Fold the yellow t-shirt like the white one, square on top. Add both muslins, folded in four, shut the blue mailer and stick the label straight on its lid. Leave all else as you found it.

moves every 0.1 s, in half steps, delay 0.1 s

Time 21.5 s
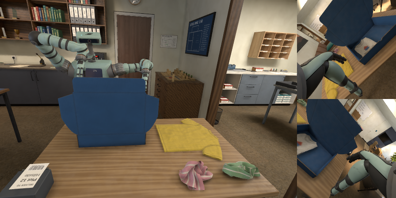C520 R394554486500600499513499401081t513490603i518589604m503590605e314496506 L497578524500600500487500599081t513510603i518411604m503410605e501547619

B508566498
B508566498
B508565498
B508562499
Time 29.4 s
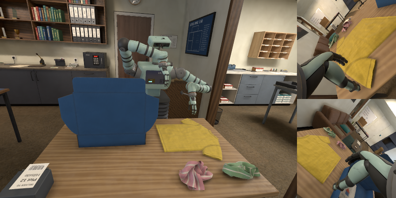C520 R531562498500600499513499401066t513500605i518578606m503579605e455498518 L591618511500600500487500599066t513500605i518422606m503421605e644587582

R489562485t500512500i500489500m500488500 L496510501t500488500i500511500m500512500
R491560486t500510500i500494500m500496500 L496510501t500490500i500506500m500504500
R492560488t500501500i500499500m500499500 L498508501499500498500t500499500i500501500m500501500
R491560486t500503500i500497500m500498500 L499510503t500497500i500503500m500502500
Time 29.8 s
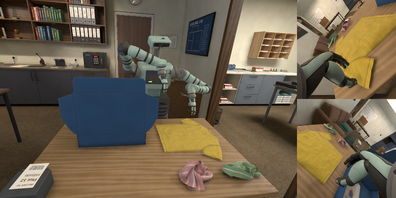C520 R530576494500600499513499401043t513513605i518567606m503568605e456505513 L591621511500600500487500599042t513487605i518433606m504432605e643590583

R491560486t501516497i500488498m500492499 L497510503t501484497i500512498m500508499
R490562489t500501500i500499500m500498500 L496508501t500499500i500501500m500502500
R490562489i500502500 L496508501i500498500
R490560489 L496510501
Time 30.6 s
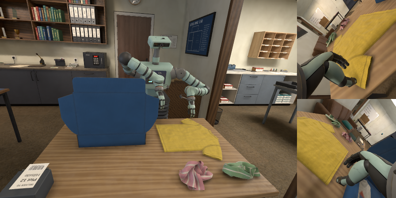C520 R527604488500600499513499401040t513513605i518565605m503566605e459521504 L590627511500600500487500599040t513487605i518435605m504434605e642593584

R491562490 L498510501
R491562490 L496508501
R491562492 L496508501
R491562492 L496510501
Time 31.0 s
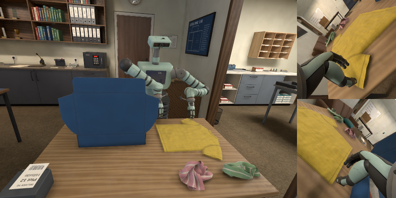C520 R525619486500600500513500401040t513513605i518565605m503566605e461531501 L590629511500600500487500599040t513487605i518435605m504434605e641595585

R492558494 L496510501
R492546496 L499508503
R495532497 L499504503
R496516499
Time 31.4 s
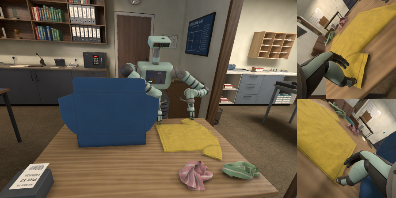C520 R524631484500600500513500401040t513513605i518565605m503566605e462540499 L590632511500600500487500599040t513487605i518435605m504434605e640596586

hold
R498498501
hold
R499498503 L498498501
R498504501 L498504501
R497512499 L496512501
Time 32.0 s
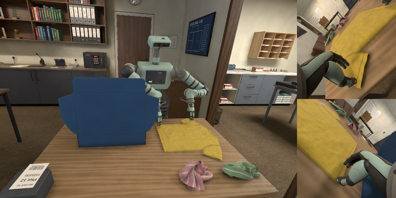C520 R524632484500600500513500401040t513513605i518565605m503566605e462542499 L590632511500600500487500599040t513487605i518435605m504434605e640596586

R499516498 L496516501
R500516500 L498516501498500501500
R498508501 L498508501
R498500501
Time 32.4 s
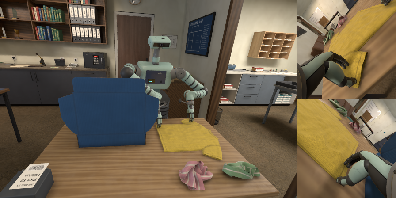C520 R524636483500600500513500401040t513513605i518565605m503566605e463545499 L590636510500600500487500599040t513487605i518435605m504434605e639598587

R498498501498502501500
hold
hold
hold
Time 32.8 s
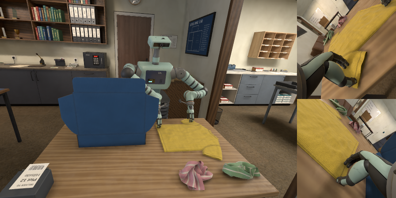C520 R524637483500600500512500401040t513513605i518565605m503566605e464546499 L590636510500600499487500599040t513487605i518435605m504434605e639598588

hold
R497494503
hold
R497496503
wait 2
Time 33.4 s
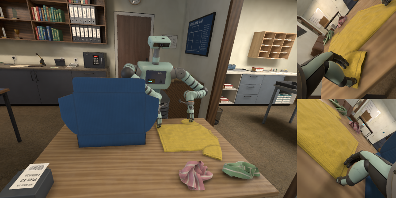C520 R524636484500600500512500401040t513513605i518565605m503566605e464545499 L590636510500600499487500599040t513487605i518435605m504434605e639598588

hold
R498498501 L498498501
R498502501 L498500501
R499502503
R499502503 L499498503
R499502503 L499498503
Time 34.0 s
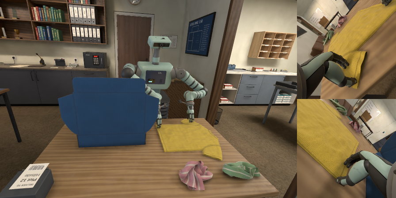C520 R524637484500600500512500401040t513513605i518565605m503566605e464546499 L590637510500600499487500599040t513487605i518435605m504434605e639598588

R499502503
R498502501 L498500501
R498502501
hold
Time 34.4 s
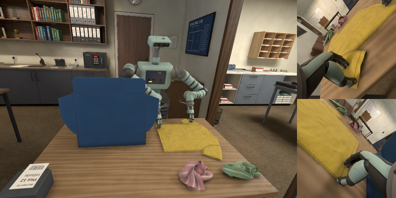C520 R524637483500600499512499401040t513513605i518565605m503566605e464546499 L590637510500600499487501599040t513487605i518434605m504434605e639598588

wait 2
Rt500506500i500495500m500496501 L498500501t500494500i500505500m500505500
R497504499 L499502498
R499504496m500495500 L499500496i500505500m500505500
R499502496t500505500i500495500m500495500 L499500496t500495500i500505500m500505500
Rt500505500i500495500m500495500 L499500496t500495500i500505500m500505500
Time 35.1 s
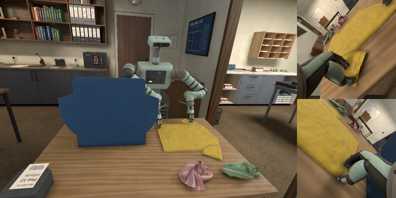C520 R524637483500600499512499401032t513518605i518562605m503562605e464546499 L590637510500600500487500599032t513483605i518439605m504438605e638599587

R499502496502500499500i500495500m500496500 L500500494t500495500i500505500m500505500
R499502496t500505500i500495500m500496500 Lt500495500i500506500m500505500
R499502496t500504500i500495500m500496500 L499500496t500494500i500505500m500505500
R499502496t500504500i500495500m500496501 L500500494t500494500i500506500m500505500
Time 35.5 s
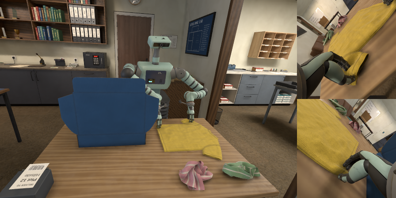C520 R524637482500600499512499401022t513523605i518557605m503557605e464547499 L590637509500600500487500599024t512480605i518444605m504444605e638599586

Rt500505500i500495500m500496501 Lt500494500i500506500m500505500
R499504498t500505500i500495500m500496501 L499500496t500494500i500506500m500505500
R499504496t500505500i500495500m500495500 L499500496t500493500i500506500m500505500
R499502496t500505500i500495500m500495500 L501500496t501493500i500507500m500505500
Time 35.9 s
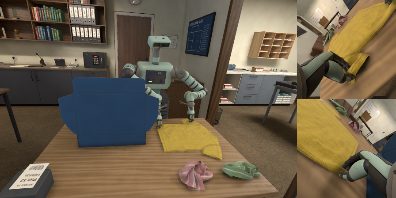C520 R525637480500600499512499401012t513528605i517551605m503552605e464547499 L590637507500600500487500599012t512475605i518450606m504450605e638599585

R499502496t500506500i500495500m500495500 L501500496t501493499i500507499m500505500
Rt499506499i500495500m500495500 L499502496t500492499i500508498m500505500
R498504501t499507499i500495500m500495500 Lt500492499i500507498m500505500
Rt499508499i500494499m500495500 L498500501t500497499m500506499
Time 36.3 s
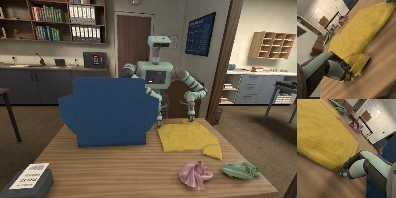C520 R525637479500600499512499401002t513532605i517546606m503547605e463547499 L590637506500600499487501599002t512470605i518456606m504455606e638599585

R496504501t499503499i500493499m500495500 Li499502499m500507499
Rt499505498i500497499m500499499 Lt501488497i499506498m500504498
Rt500516494i499490496m500495497 Lt502477492i498512495m501506496
R497504503t502527489i498485493m501493496 Lt504468486i498517491m501508494
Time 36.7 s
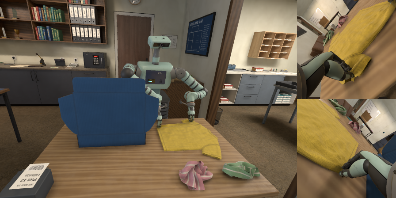C520 R525637479500600499512499401000t513530606i518543606m503543606e463547499 L590637506500600499487501599000t512471606i518458605m503459606e638599584

Rt503534484i498481490m501490495 Lt504466484i497519490m501510494
hold
Ri497481490
hold
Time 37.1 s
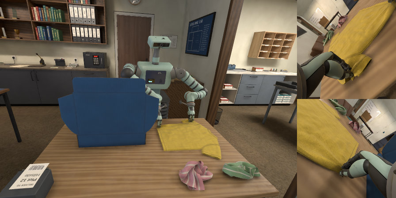C520 R525637479500600500512500401000t514532606i518543606m503542605e463547499 L590637506500600499487501599000t512469606i518457606m503458605e638599585

hold
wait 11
R498500501 L499492498
R497496499 L501484496
R497492499 L499472492m502509495
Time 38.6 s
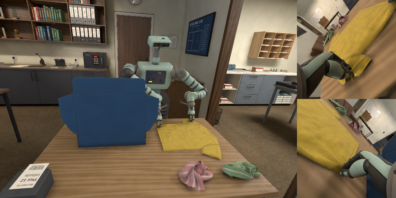C520 R525637479500600500512500401000t514532606i518544606m503542605e463547499 L590636506500600500487500599000t512468606i518457606m502458605e638599584

R497486499 L498462488
R497484499m501492496 L499462485501500497500
R497484499500498500500 L499464485
R499486498502498499500 L501466483502500499500
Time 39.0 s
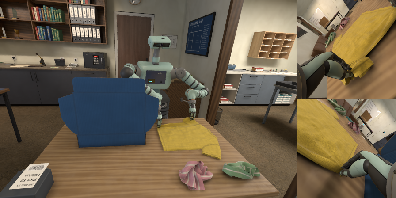C520 R525635479500600500512500401000t514533606i518544606m504542605e463545499 L591629503501600500487500599000t512468606i518457606m503458605e639596580

R499488496 L501470478503500501500
R498488494504500499500 L501472477504500501500
R500488494504500501500 L501470477504500501500
R499488492504500501500 L500470475504500501500
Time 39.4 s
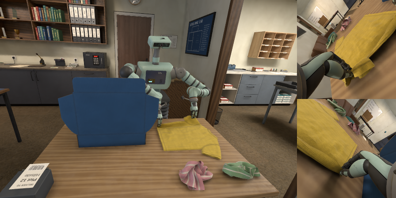C520 R525633477500600502513502401000t514533606i518544606m505543605e462544499 L591623498500600503487497599000t512468606i518457606m503458605e639594574

R499488492504500501500 L501474472
R499490492504500501500 L503476470503502501500
R501490491504500501500 L503476470504500501500
R501490489504500501500 L502476468504500499500
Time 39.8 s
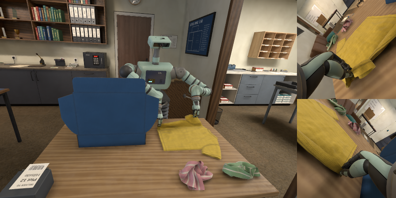C520 R525631475499600506513506401000t514533606i518544606m505542605e461542499 L592618491499600506488494599000t512468606i518457606m503458605e639590567

R498490488504500499500 L501478466504500499500
R499492490504500499500 L501482470
R498496494 L501488478
R499496498 L501492491500500500500
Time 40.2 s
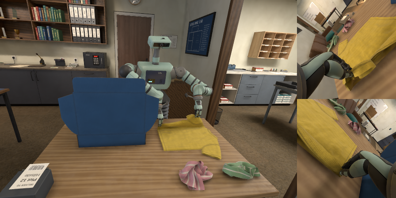C520 R525630473499600509513509401000t514533606i518544606m505542605e461542499 L593615484500600508487492599000t512468606i518457606m503458605e637588560

hold
hold
hold
hold
hold
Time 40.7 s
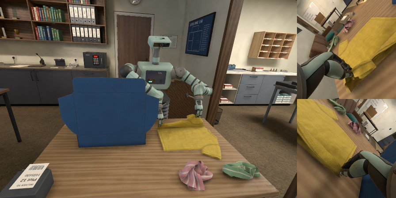C520 R526630472499600509513509401000t514533606i518544606m505542605e461542499 L593614484499600509487491599000t512468606i518457606m503458605e637587559

hold
R497498505 L497496505 B501500500
R496498512 L497496509 B504500500
R495498516 L496498514 B507500500
R495498516 L496498518 B509500500
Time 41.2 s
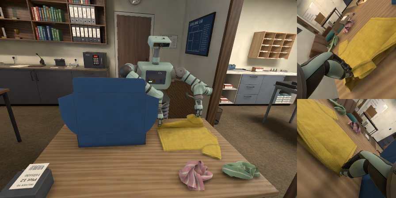C520 R525629473499600509513509401000t514533606i518544606m505542605e461542498 L593614484499600508488492599000t512468606i518457606m503458605e637587558

R496498520 L495498523 B511500500
R496498527 L494496527 B513500500
R496498531 L495496529 B514500500
R494496532 L495496529 B515500500
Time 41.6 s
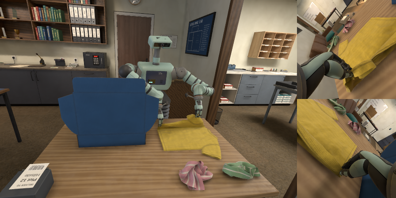C520 R526630473499600509513509401000t514533606i518544606m505542605e461541494 L593614484499600508487492599000t512468606i518457606m503458605e639587557

R493496530501500502500 L495496529 B515500500
R494498527 L495498529 B514500500
R496498527 L494498527 B513500500
R496496525 L496496525 B511500500
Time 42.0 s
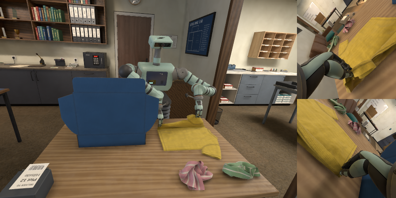C520 R525630472499600509513509401000t514533606i518544606m505542605e462540487 L593615483499600508487492599000t512468606i518457606m503458605e642586554

R496496520 L496496520 B509500500
R497496516 L497496516 B507500500
L497496509
R497498505 B501500500
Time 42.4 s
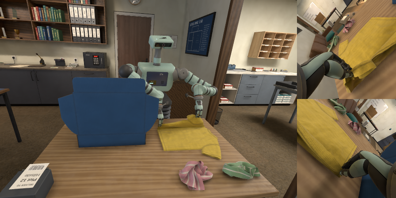C520 R526630472499600509513509401000t514533606i518544606m505542605e463539483 L593614483499600508487492599000t512468606i518457606m503458605e644585553

hold
hold
hold
hold
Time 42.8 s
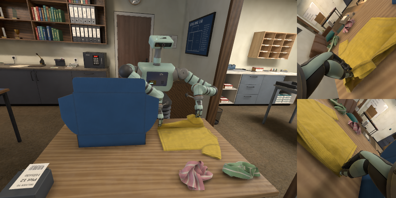C520 R525630473499600509513509401000t514533606i518544606m505542605e463539483 L593614483499600508487492599000t512468606i518457606m503458605e644585552

hold
R497498499504500501500 L500498494504500501500
R499496496511500501500 L501498485511500501500
R499498492518500503500 L501500477518500503500
